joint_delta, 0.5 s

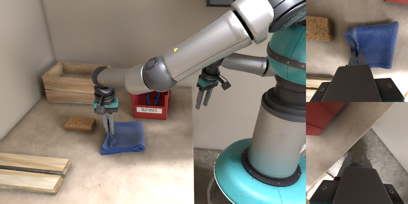R joints 15 8 -46 94 9 -93 50, 339 -9 52, 17 -1 -99, -7 -100 0, 33. L joints 38 38 -38 47 54 -73 -39, 437 383 41, 1 -1 -100, -57 -82 0, 7. Torso joints 17. Camera -259 715 647, 67 -52 -54, -61 -79 0

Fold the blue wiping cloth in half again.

L504499501487501503489529
